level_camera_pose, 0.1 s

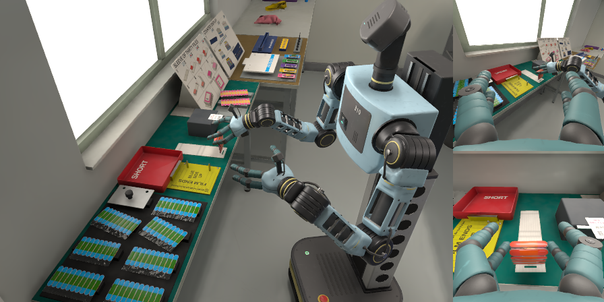R -67 776 1151, -87 46 18, 20 0 98, 92, tips 19 -54 131, 19 54 131, -19 39 132, -19 -39 132. L 61 615 756, -51 12 85, 85 -7 52, 112, tips 19 66 131, 19 -66 131, -19 -66 131, -19 66 131. Base. Camera 1675, -2 60 80, 100 3 0
R483694538413546518520500598092t500500500i500500500m500500500r500500500 L515654439449512585585493552112t500500500i500500500m500500500r500500500 B500500500

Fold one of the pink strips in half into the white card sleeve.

R479698539415550517520500598093m500495500r500505500
